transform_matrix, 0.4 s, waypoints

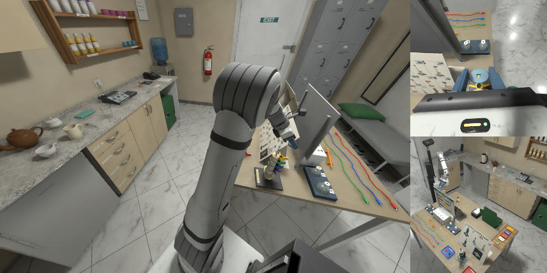R -58 -551 313, -59 -32 -74, -47 88 0, 44. Base. Head -52 39. Camera -24 83 743, 47 -61 -63, -79 -61 0
matrix: -0.652 -0.472 -0.594 -0.058 -0.349 0.881 -0.318 -0.551 0.674 0.000 -0.739 0.313; gripper: 0.044
base: 0.000 0.000 0.000
head: -0.910 0.686

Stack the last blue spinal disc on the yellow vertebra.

matrix: -0.655 -0.464 -0.596 -0.036 -0.343 0.886 -0.313 -0.548 0.674 0.000 -0.739 0.323; gripper: 0.034
head: -0.912 0.687
